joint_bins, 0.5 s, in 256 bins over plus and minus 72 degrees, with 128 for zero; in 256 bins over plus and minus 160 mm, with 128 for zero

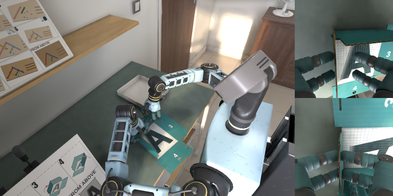R joints 67 52 -70 114 -99 83 76, 448 -138 855, 8 24 -97, -96 29 0, 0, tips 19 -12 106, 19 2 105, -19 1 106, -19 -11 107. L joints 62 17 -64 93 -106 94 -38, 439 -29 855, -9 -27 -96, -27 -92 29, 29, tips 19 23 109, 19 -23 109, -19 -22 108, -19 22 109. Torso joints 618. Base. Camera 82 463 1658, 39 -63 -67, -86 -50 -3

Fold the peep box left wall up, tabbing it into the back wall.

128 128 128 128 128 128 128 0 128 128 128 128 128 128 128 128 128 128 128 128 129 125 127 127 127 128 129 66 128 128 128 128 128 128 128 128 129 128 128 128 128 128 128 128
